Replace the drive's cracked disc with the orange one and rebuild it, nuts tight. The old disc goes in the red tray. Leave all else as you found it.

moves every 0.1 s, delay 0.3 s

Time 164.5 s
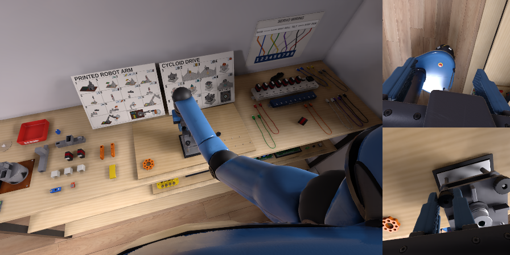C557 R491695377500600500597500522024e526637305 L363689216500600500482500598094e439652231 E485557

hold
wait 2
R500500499500525500500
R500500499500550500500
R500499500500558500500
R500499500500558500500
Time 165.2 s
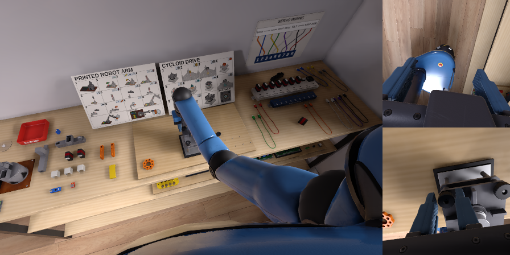C557 R491695377500600500597500526030e527637305 L363689216500600500482500598094e439652231 E485557

R500500500500558500500
R500500500500559500500
R500499500500559500500
R500499500500558500500
R500500500500558500500
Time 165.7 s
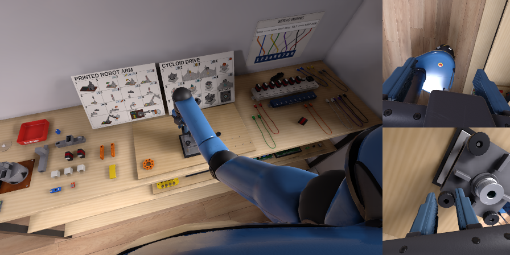C557 R491695377500600500571500430030e527637305 L363689216500600500482500598094e439652231 E485557

R500500500500559500500
R500500500500559500500
R500500500500559500500
R500500500500559500500
R500500500500558501500
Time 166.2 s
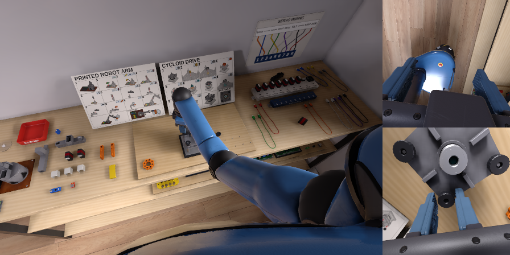C557 R491695377500600500468500405030e527637305 L363689216500600500482500598094e439652231 E485557

R500500499500558501500
R501500499500559500500
R500499500500559500500
R500499500500558500500
R500500500500559500500
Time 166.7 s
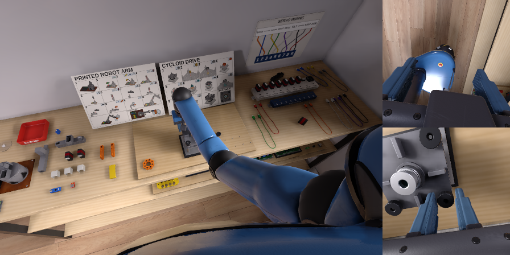C557 R491695377500600500401500488030e527637305 L363689216500600500482500598094e439652231 E485557

R500500500500559500500
R500500500500558500500
R500500500500555500470
R500500500500534500500
hold
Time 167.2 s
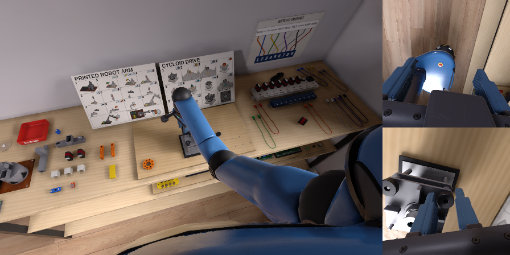C557 R491695377500600500446500584030e527636305 L363689216500600500482500598094e439652231 E485557

hold
hold
hold
R500499500501496500500
R500499500500476500500
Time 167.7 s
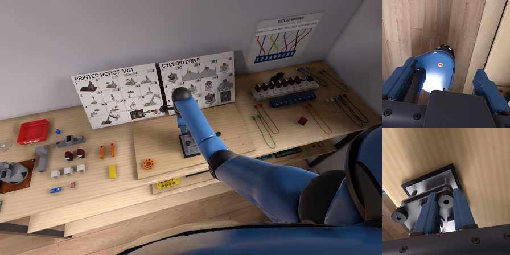C557 R491695377500600500496500600023e526636306 L363689216500600500482500598094e439652231 E485557

R500499500500453500500
R500499500500443501500
R500499500500441500500
R500499501500441500500
R500499501500441500500
